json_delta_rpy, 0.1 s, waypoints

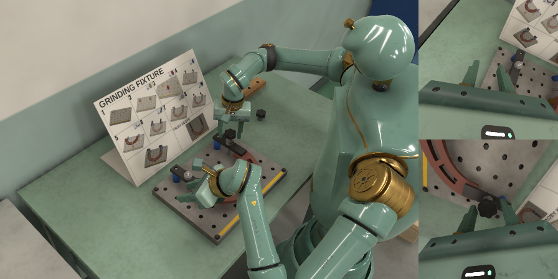R 434 -89 124, -1 1 -100, 99 13 -1, 50. L 508 198 157, 70 -19 -68, -27 -96 -1, 39. Base. Camera 351 804 960, 12 -71 -70, -98 -20 3

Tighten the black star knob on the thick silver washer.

{"right": {"position": {"x": -0.4, "y": -0.4, "z": -0.8}, "rotation": {"roll": 0.0, "pitch": 0.0, "yaw": -0.1}, "grip": 0.09}, "left": {"position": {"x": 0.2, "y": -0.2, "z": -0.3}}, "base": {"forward": 0.1, "left": -0.3, "turn_left": 0.0}}
